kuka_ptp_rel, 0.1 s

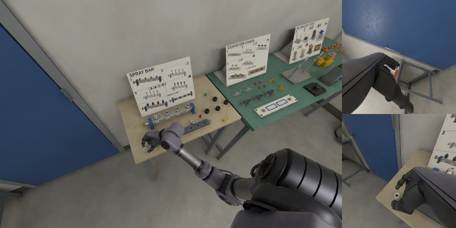R joints -3 4 111 25 -69 28, 472 -193 917, 3 60 -80, 97 -22 -13, 18, tips 15 24 124, 23 70 126, 5 43 74, -11 40 66, -27 38 60. L joints -10 24 110 154 41 -161, 503 376 929, 42 55 -72, -89 9 -45, 96, tips 15 12 123, 26 -105 124, 5 -106 125, -16 -106 122, -40 -102 103. Torso joints 554. Base. Head -53 56. Camera 203 -57 1655, 34 -44 -83, -80 -60 0

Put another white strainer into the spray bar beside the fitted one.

R: PTP_REL {A1 0.40, A2 -0.25, A3 -1.76, A4 0.04, A5 1.20, A6 -0.72}
R: GRIP(17.8)
